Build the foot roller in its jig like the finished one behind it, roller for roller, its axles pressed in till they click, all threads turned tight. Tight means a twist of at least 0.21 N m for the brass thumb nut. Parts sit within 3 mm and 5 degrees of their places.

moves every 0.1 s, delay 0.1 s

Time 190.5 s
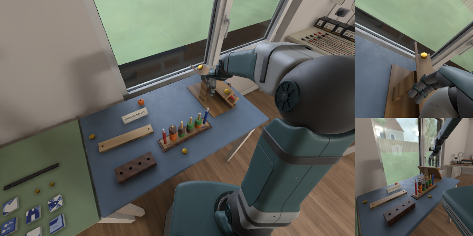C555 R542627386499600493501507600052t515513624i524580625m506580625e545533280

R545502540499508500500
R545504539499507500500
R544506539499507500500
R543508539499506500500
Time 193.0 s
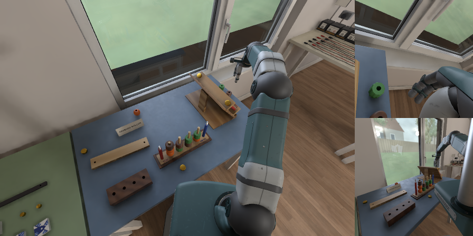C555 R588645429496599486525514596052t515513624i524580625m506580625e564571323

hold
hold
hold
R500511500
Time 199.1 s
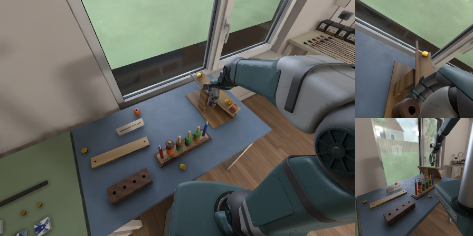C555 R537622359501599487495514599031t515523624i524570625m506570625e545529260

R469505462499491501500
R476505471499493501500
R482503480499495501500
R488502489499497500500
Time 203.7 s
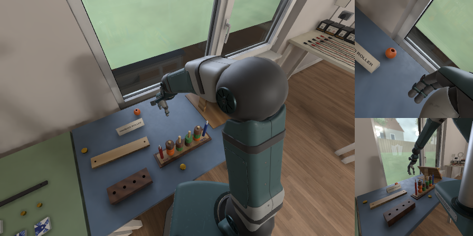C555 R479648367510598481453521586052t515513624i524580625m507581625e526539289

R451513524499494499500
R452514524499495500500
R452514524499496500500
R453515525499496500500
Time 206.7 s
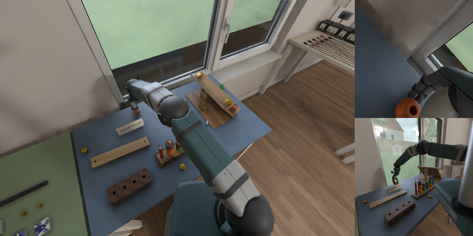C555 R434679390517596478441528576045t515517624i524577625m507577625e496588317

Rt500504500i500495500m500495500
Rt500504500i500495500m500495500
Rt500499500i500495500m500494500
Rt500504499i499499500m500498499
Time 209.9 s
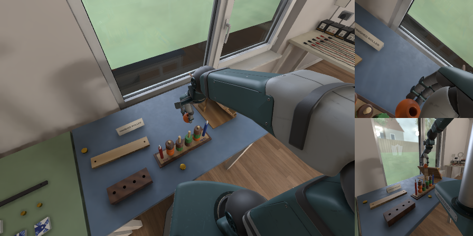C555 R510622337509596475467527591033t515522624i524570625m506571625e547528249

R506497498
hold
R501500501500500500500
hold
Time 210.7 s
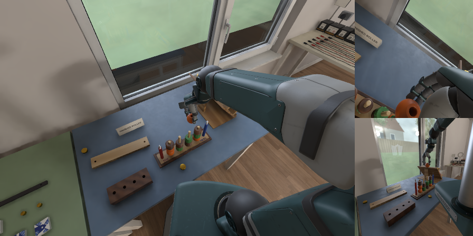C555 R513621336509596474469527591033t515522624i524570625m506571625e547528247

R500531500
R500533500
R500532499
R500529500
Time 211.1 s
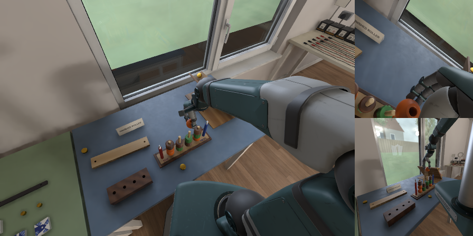C555 R513632336509596474469528591033t515522624i524570625m506571625e545528253

R500522500
R500515500
R500511500t500519496
R500510500
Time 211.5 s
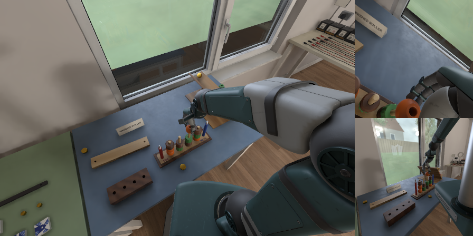C555 R513642336509596474469528591033t515522624i524570625m506571625e543529259

R499513500
R499516499
R499519499500499500500
R500521500
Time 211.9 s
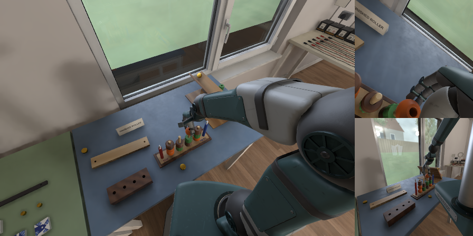C555 R513647336509596474469528591033t514522624i524570625m506571625e542529263

R500519500
R500515500
hold
R500502500
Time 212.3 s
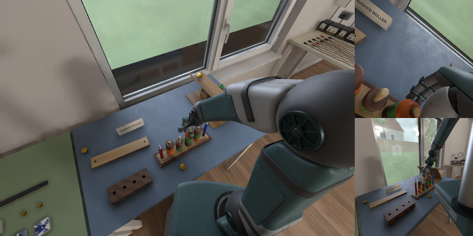C555 R512655336509596474468528591033t514522624i524570625m506571625e540530270

R500500500
Rt503519495
Rt502515497i499493498m500493498
R500499500t501505499i500498499m500498499
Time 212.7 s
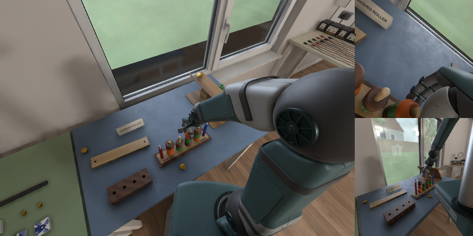C555 R512656336509596474468528591033t514522624i524570625m506571625e539530270

R500496500t500499500i500501500m500501500
R500487500t500497500i500503500m500503500
R500478500t500495500i500505500m500505500
R501471500t500491500i500510500m500509500
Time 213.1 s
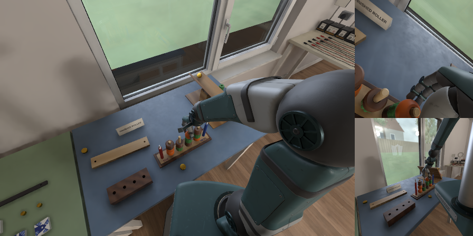C555 R512654336509596474468528591037t514520624i524572625m506573625e540530268

R501469501500501500500t501494500i500507500m500506500
R505470508500503500500
R511474517500506501500
R519477529501510501500
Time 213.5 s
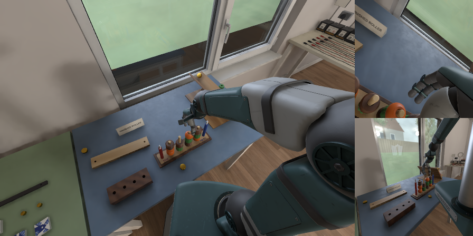C555 R513641337508596474470527591052t515513624i524580625m506580625e543529259

R525479539501513502500
R529482544502515502500
R531486546502514502500
R532489547502513502500
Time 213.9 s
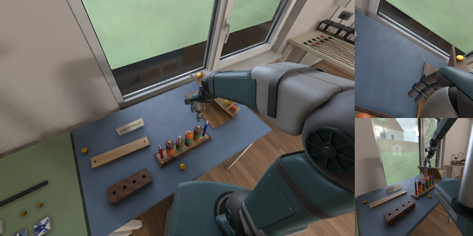C555 R520633349503597474483526595052t515513624i524580625m506580625e543529263

R532490548502513502500
R533492547502513502500
R533494547503512502500
R533496547503511502500
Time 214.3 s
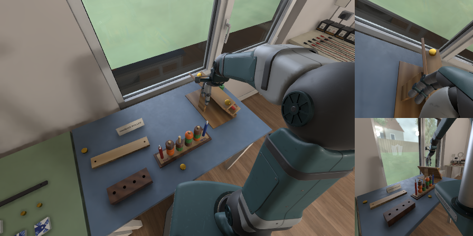C555 R534628372494597477504523597052t515513624i524580625m506580625e544532276

R532498548503510501500
R532500548503510501500
R532501547503510502500
R532503547503509502500
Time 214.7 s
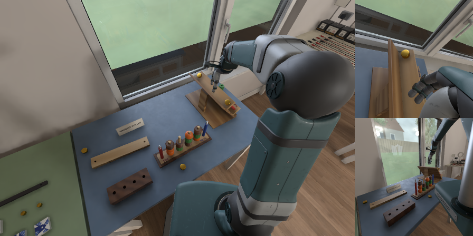C555 R546627392488598482519520596052t515513624i524580625m506580625e547537291

R531505547504509501500
R530508547504508502500
R530510547503508502500
R530515546503508502500
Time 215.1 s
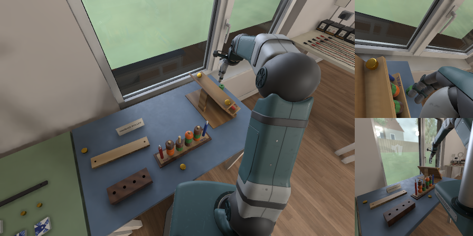C555 R559628412484598487531517594052t515513624i524580625m506580625e552547306

R529519545503507501500
R527525542504506501500
R525531539503506501500
R520537531503505501500
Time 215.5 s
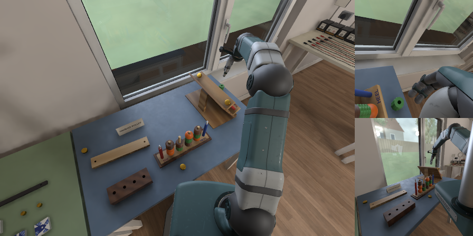C555 R570635431480598492540515590052t515513624i524580625m506580625e558565321

R514540523502503501500
R507534513502502500500
R503525506
R501513501
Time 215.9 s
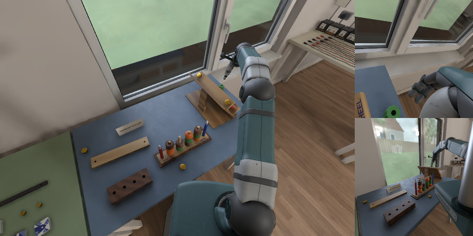C555 R576649440479598495544514588052t515513624i524580625m506580625e561582330

hold
hold
hold
B503500500
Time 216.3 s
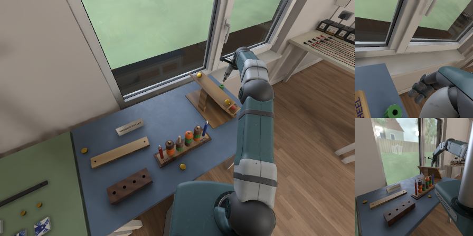C555 R577654441479598496545513588052t515513624i524580625m506580625e561583331

B510500500
B516500500
B513500500
hold
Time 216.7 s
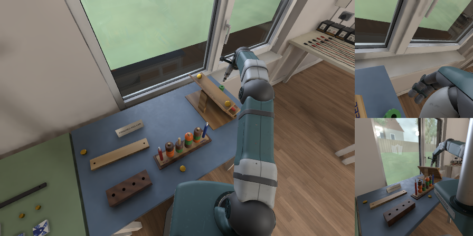C555 R577654441479598496545513588052t515513624i524580625m506580625e561583331

hold
hold
hold
hold
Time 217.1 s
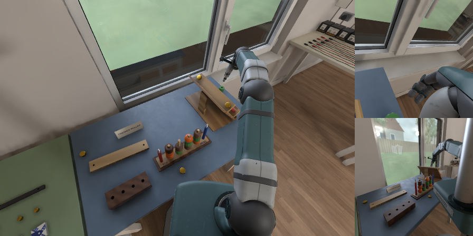C555 R577654441479598496545513588052t515513624i524580625m506580625e561583331

hold
R500510500
R500521500
R500528500
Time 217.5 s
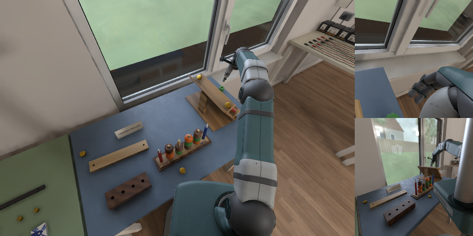C555 R577654441479598496545513588052t515513624i524580625m506580625e561584331

R500529500
R500525500
R500520500
R500510500
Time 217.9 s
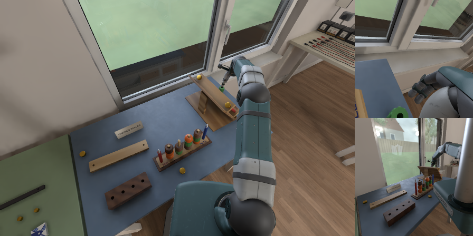C555 R577667441479598496545513588052t515513624i524580625m506580625e562589332

R500504500
hold
hold
R500509500
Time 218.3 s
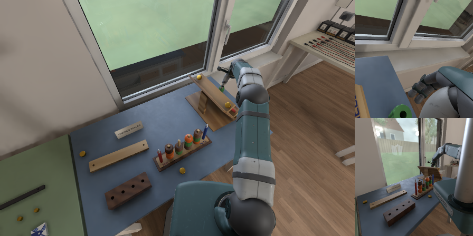C555 R577669441479598496545513588052t515513624i524580625m506580625e562590333

R500518500
R500522500
R500519500
R500511500
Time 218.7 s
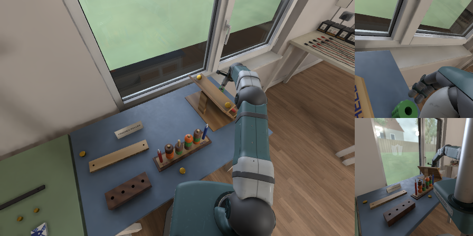C555 R577677441479598496545514588052t515513624i524580625m506580625e562593334

hold
hold
R500500499t500506500i500495500m501495500
hold
Rt500506500i500495500m500495500
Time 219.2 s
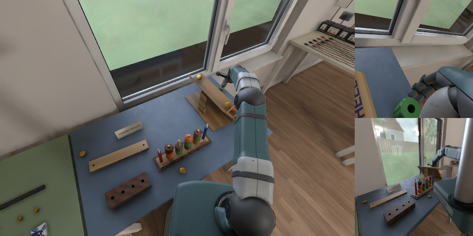C555 R577678441479598496545513588047t515515624i524578625m506578625e562595334

Rt500504500i500495500m500495500
Rt500504500i500495500m500495500
Rt500504500i500496500m500495500
Rt500504500i500496500m500495500
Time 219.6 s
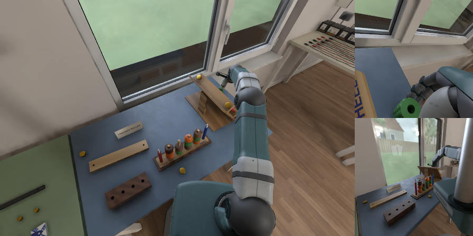C555 R577678441479598496545513588037t515520624i524573625m507572625e562595334

Rt500499500i500496500m500495500
Rt500504499i499499500m500498499
Rt501513497i499496499m500496498
Rt502521495i499494498m499494497
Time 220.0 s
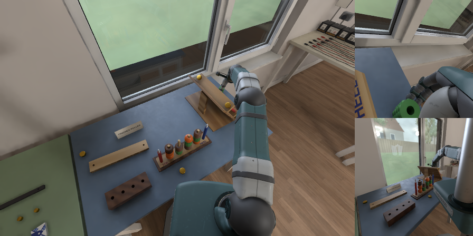C555 R577678441479598496545513588034t515520624i524570625m507569625e562595334

Rt502520495i499492498m499492497
R500499500i499490498m500490497
R500491500m500490497
R500481500t501518496
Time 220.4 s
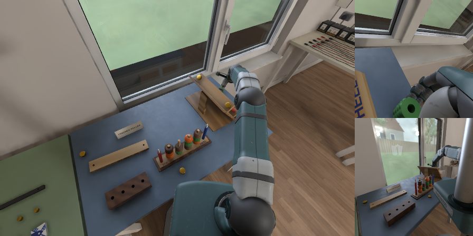C555 R577678441479598496545513588031t515524624i524571625m506569625e562595334

R500469500
R500459500
R499451499
R497446496
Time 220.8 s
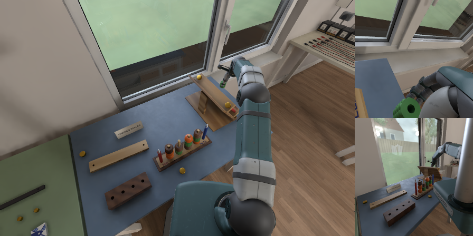C555 R577666441479598496545513588031t515523624i524570625m506569625e561588332

R492446490500499500500
R487448484500498500500
R482454476499498500500
R478459470499497500500
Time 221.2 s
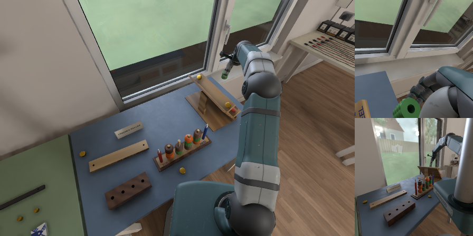C555 R573642436479598496543513589031t515523624i524570625m506569625e559573326

R474465466500497500500
R470471462500496500500
R468477460499496500500
R468481458499495500500
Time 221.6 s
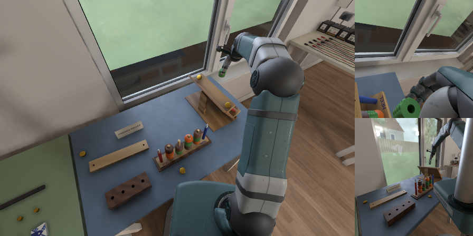C555 R562628421479598495539512591031t515523624i524570625m506569625e554554313

R467484457499495500500
R466487456499495500500
R465490456499494500500
R464492456499494500500
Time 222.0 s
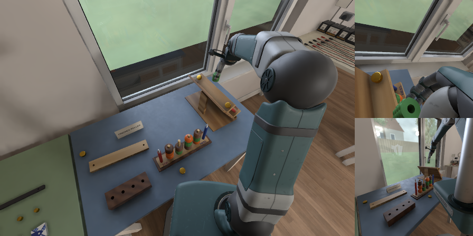C555 R548622403480598494532513594031t515523624i524570625m506569625e549540296

R464493456499494500500
R464495456499493500500
R464497456499492500500
R464498456499492500500
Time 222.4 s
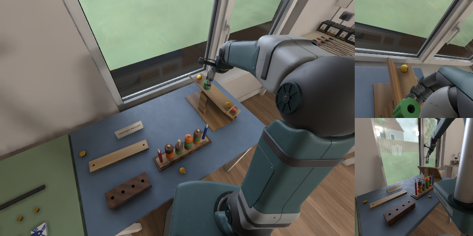C555 R534619384480598492523513597031t515523624i524570625m506569625e545533279

R463499455499491500500
R463501455499490500500
R463502456499490500500
R463502456499489500500
